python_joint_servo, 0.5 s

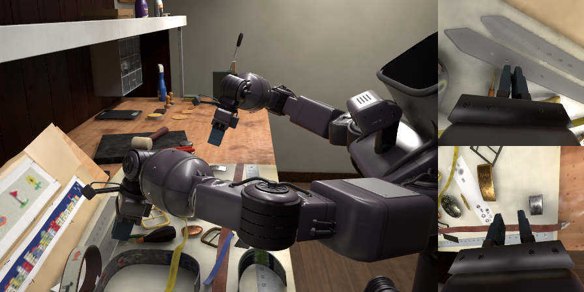R joints 117 78 -54 114 -89 90 67, 707 -190 148, 33 14 -93, -2 -99 -16, 26. L joints 127 60 -84 76 -99 79 67, 894 204 45, 33 11 -94, 35 -94 2, 7. Torso joints 82. Camera 598 988 532, 8 -94 -32, -100 -8 -1
right.servo_j([2.046, 1.368, -0.935, 1.988, -1.549, 1.572, 1.174])
right.gripper.move(0.026)
left.servo_j([2.222, 1.048, -1.458, 1.324, -1.719, 1.379, 1.162])
left.gripper.move(0.007)
torso.move(0.082)

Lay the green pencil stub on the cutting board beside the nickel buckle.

right.servo_j([2.008, 1.366, -0.885, 1.989, -1.513, 1.458, 1.221])
left.servo_j([2.286, 1.057, -1.410, 1.314, -1.670, 1.446, 1.137])
left.gripper.move(0.000)
